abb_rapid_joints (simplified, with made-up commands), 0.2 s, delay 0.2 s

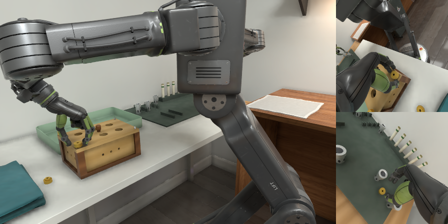R joints 104 132 -118 64 127 -53 -73, 50 -734 840, 0 0 -100, 98 -20 0, 35, tips 15 22 124, 24 72 125, 6 72 125, -10 40 66, -21 40 59. L joints 85 39 -103 86 123 -86 -113, 401 173 887, 0 0 -100, 90 44 0, 31, tips 15 -24 124, 23 -72 125, 6 -69 124, -10 -41 58, -22 -41 53. Torso joints 436. Base. Camera -26 768 1192, 22 -92 -31, -97 -22 -3
T_ROB_R: MoveAbsJ [103.7,131.9,-118.3,63.9,127.1,-52.5,-72.7], v10, fine, tool0;
T_ROB_R: g_MoveTo 35.2;
T_ROB_R: Set_thumb [15.2,21.9,123.7];
T_ROB_R: Set_index [23.6,72.0,125.1];
T_ROB_R: Set_middle [6.3,72.3,124.7];
T_ROB_R: Set_ring [-10.0,40.3,66.0];
T_ROB_R: Set_little [-21.2,39.5,59.2];
T_ROB_L: MoveAbsJ [84.9,38.6,-103.1,85.5,122.8,-86.1,-112.6], v10, fine, tool0;
T_ROB_L: g_MoveTo 31.1;
T_ROB_L: Set_thumb [15.2,-24.0,124.0];
T_ROB_L: Set_index [23.4,-71.7,125.4];
T_ROB_L: Set_middle [5.8,-68.5,124.4];
T_ROB_L: Set_ring [-10.0,-40.8,58.2];
T_ROB_L: Set_little [-22.1,-40.7,52.9];
Set_torso [435.8];
Set_base [0.0,0.0,0.0];

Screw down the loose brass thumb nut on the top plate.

T_ROB_R: MoveAbsJ [103.8,131.8,-118.3,63.7,127.1,-52.7,-72.7], v10, fine, tool0;
T_ROB_R: Set_thumb [15.3,21.8,123.8];
T_ROB_R: Set_index [23.7,71.7,125.1];
T_ROB_R: Set_ring [-10.1,40.4,65.6];
T_ROB_R: Set_little [-20.9,39.5,59.2];
T_ROB_L: MoveAbsJ [85.6,54.0,-104.9,100.2,122.0,-56.8,-74.3], v400, fine, tool0;
T_ROB_L: g_MoveTo 31.2;
T_ROB_L: Set_thumb [14.8,-24.0,124.1];
T_ROB_L: Set_index [23.4,-69.9,125.1];
T_ROB_L: Set_middle [5.7,-70.2,124.9];
T_ROB_L: Set_ring [-10.0,-40.5,63.2];
T_ROB_L: Set_little [-21.5,-40.8,57.1];
Set_torso [434.9];
Set_base [-0.1,-0.1,0.0];
